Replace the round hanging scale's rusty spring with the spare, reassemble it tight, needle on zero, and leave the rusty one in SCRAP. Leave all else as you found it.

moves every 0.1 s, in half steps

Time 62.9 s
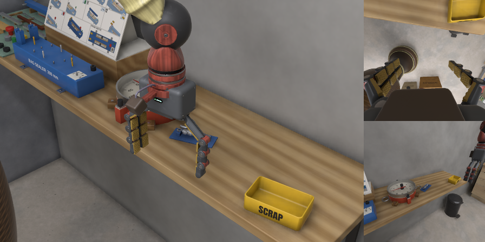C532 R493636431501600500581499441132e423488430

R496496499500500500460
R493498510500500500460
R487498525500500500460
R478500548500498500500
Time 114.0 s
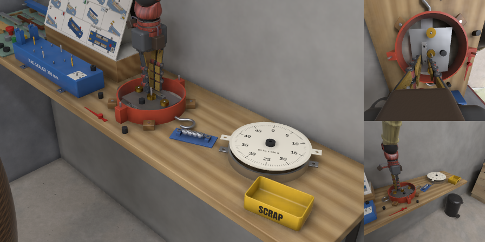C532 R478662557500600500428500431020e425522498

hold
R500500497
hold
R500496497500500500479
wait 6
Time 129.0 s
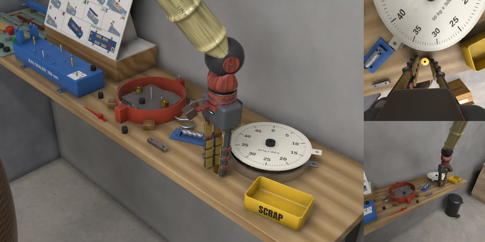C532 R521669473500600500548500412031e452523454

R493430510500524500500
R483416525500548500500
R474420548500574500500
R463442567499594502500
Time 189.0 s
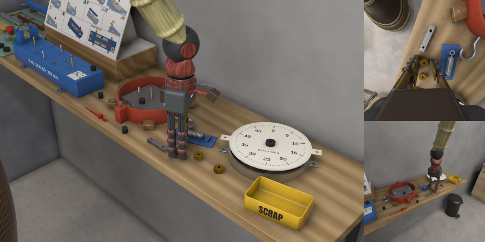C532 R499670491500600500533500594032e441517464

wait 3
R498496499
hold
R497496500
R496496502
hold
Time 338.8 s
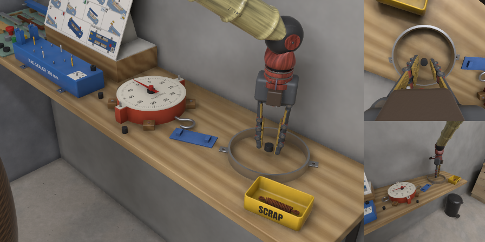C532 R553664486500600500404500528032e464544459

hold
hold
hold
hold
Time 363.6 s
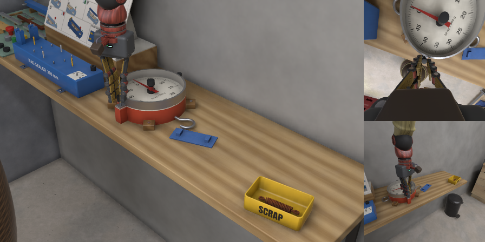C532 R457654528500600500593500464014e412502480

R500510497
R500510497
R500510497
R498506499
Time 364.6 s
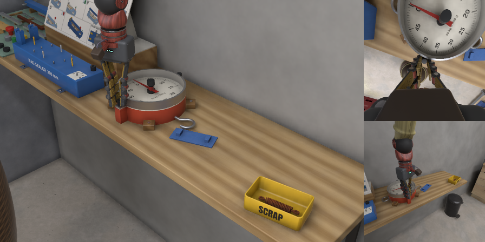C532 R457657528500600500593500464014e414504481

R500516497
R500522497
hold
hold
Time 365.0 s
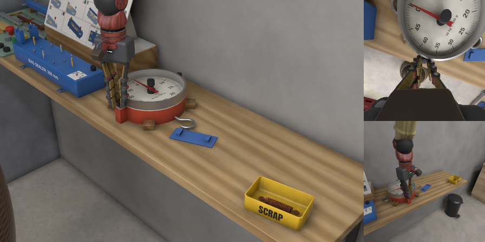C532 R458657528500600501593500464014e414505482

hold
R500514497
R500508497
R500502497
R500496497
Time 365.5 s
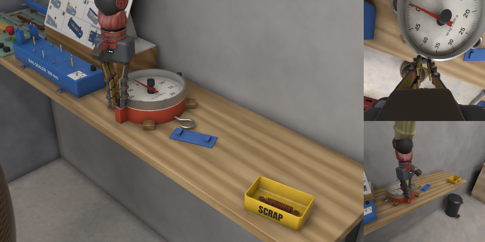C532 R458657528500600500593500464014e414505482

R500494497
hold
hold
hold
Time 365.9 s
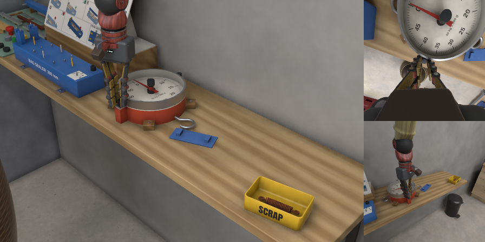C532 R458657528500600500593500464014e414504481

hold
R500494497498500499510
R500494497498500499509
hold
hold
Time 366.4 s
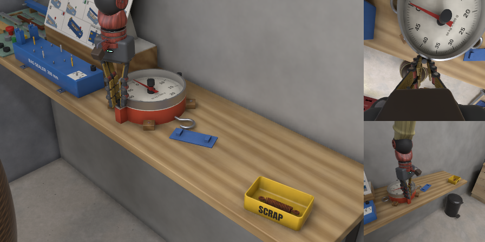C532 R458657528500600500593500464014e414504481

hold
hold
hold
hold
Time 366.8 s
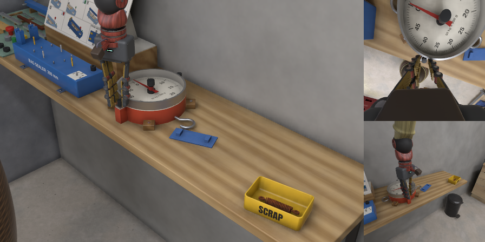C532 R458656528500600500593500464023e413504481

hold
hold
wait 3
R498496496
hold
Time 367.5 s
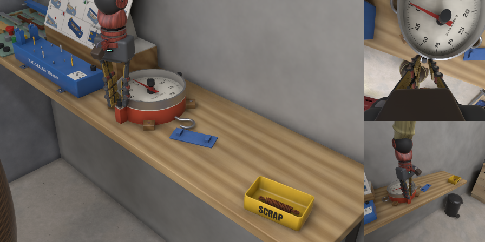C532 R457657528500600499593500464023e413504481

hold
hold
R501480498
R500460497
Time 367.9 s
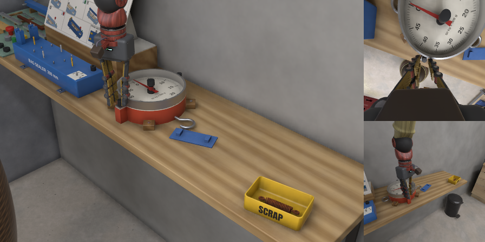C532 R458654528500600499593500464023e413504481

R498430496
R493410493500500500540
R486396485500500500540
R477396474500500500540
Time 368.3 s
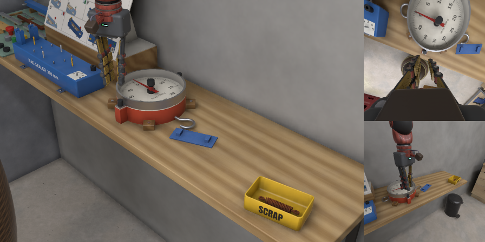C532 R456636526501600500593499464024e406494473

R468402463500500500540
R464410458499500502540
R464426458499500502540
R468444463499500502539
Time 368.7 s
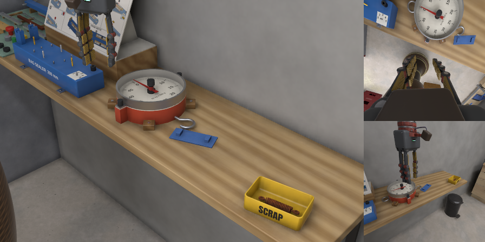C532 R448620518501600500593499464054e395483461

R475462473
R485476482
R492488490
R498494496
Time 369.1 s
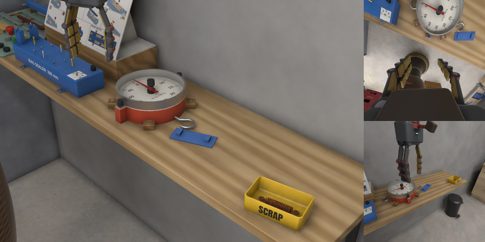C532 R445616515500600500593500464080e390480456

hold
hold
hold
hold
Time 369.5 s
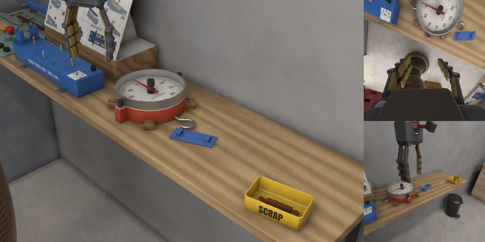C532 R445616515500600500593500464080e390480456

hold
hold
hold
hold
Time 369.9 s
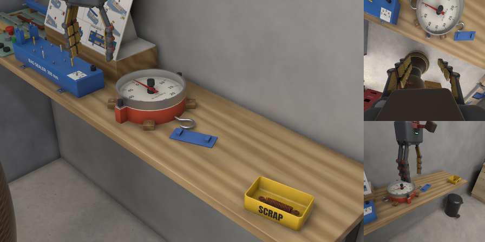C532 R445616515500600500593500464080e390480456

done
